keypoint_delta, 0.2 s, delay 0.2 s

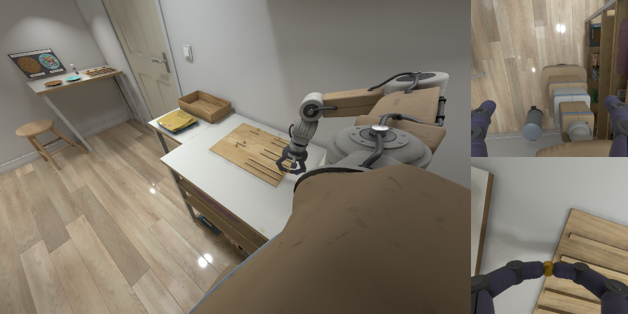R 229 535 437, 0 100 0, -93 0 37, 7, tips 0 -13 129, 0 10 130. L -373 173 41, 0 100 0, 64 0 77, 126, tips 0 75 146, 0 -74 147. Base. Head -50 45. Camera 583, 0 71 70, 100 0 0

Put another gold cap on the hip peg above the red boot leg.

R597500467495500503507500495t500509495i500485491 L500500500 B500500500 E501500
